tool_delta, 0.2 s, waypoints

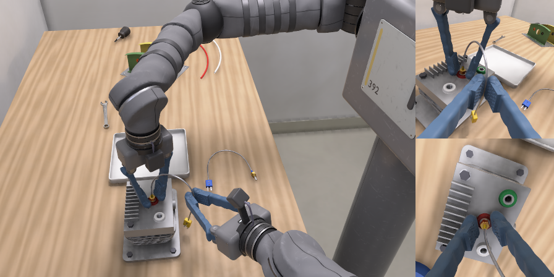R -119 642 561, 0 100 0, 82 0 57, 18. L -27 605 522, -64 24 73, 75 1 66, 0. Camera 731, 0 65 76, 100 0 0

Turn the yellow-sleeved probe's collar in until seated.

R501500500500500430500 L499500500500500500499
